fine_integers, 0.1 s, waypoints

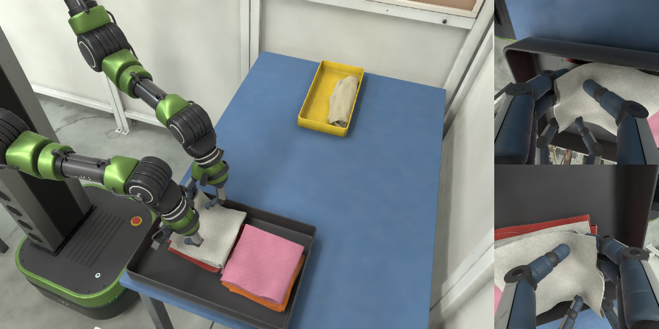R 605 -137 45, -18 13 -98, -98 10 19, 15, tips 0 -17 145, 12 16 146, -12 15 146. L 609 -30 57, -18 -17 -97, 98 1 -19, 15, tips 0 16 145, 12 -16 147, -12 -15 147. Base. Camera 946 -536 892, -25 60 -75, 92 39 0
60502,-13706,4519,20465,-22940,-3323,1504,0,-1678,14510,1152,1567,14630,-1152,1506,14645,60869,-2980,5687,-21695,-22202,3953,1481,0,1641,14531,1151,-1551,14702,-1152,-1550,14712,0,0,0

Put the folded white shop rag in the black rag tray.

60551,-13717,4468,20372,-22854,-3464,1722,0,-1917,14507,1152,1821,14628,-1151,1673,14657,60867,-3005,5723,-21587,-22113,4161,1643,0,1829,14527,1151,-1747,14655,-1152,-1743,14663,26,53,3
